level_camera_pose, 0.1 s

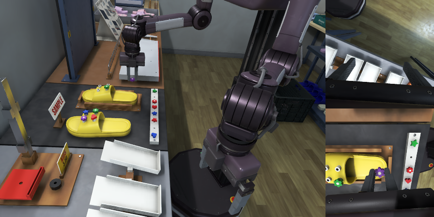R -102 527 955, 0 100 0, 99 0 11, 21. L 156 413 303, 0 100 0, 37 0 -93, 110. Base. Camera 650, 5 59 81, 100 -8 0
R475632489500600500599500511021 L539603326500600500537500407110 B500500500

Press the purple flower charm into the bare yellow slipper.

R462630488500600500600500509000
